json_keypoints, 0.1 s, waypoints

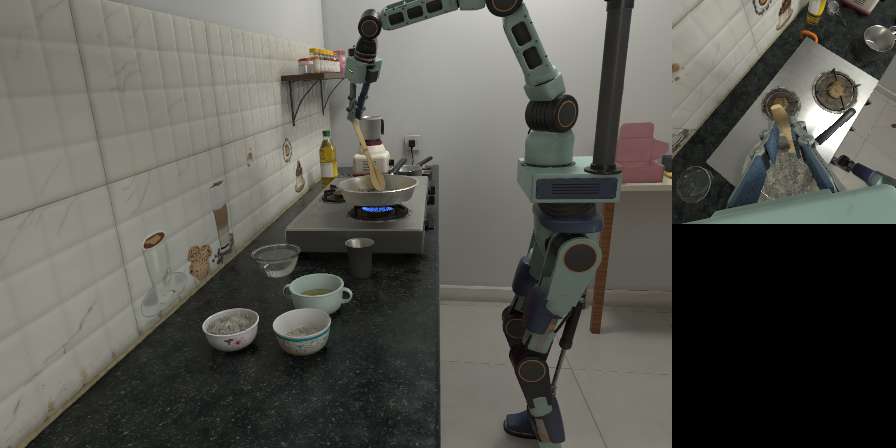R 609 -21 394, 27 -37 -89, -63 -76 13, 20. Base. Camera 333 1489 501, 22 -93 -29, -97 -21 -6
{"arm": {"points": [576.6, 23.4, 500.5, 621.5, -5.6, 391.3, 596.1, -36.3, 396.3]}, "base": [0.0, 0.0, 0.000]}

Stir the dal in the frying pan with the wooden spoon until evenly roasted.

{"arm": {"points": [565.5, 29.2, 495.4, 594.1, -3.4, 383.1, 582.2, -19.1, 386.4]}, "base": [0.1, -0.2, -0.001]}
